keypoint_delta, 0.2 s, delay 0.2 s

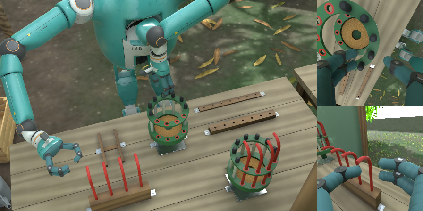R -320 1045 642, 79 9 -61, -61 0 -79, 26, tips 0 -22 130, 12 21 130, -12 21 130. L -25 1017 959, 4 100 -7, -55 9 83, 46, tips 0 32 146, 12 -30 146, -12 -31 147. Base. Camera 1273, -3 76 65, 100 4 0

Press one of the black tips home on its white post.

R500500500497501496503501503t500500500i500500500m500500500 L491498477478500501523501512t500505500i500494500m500494500
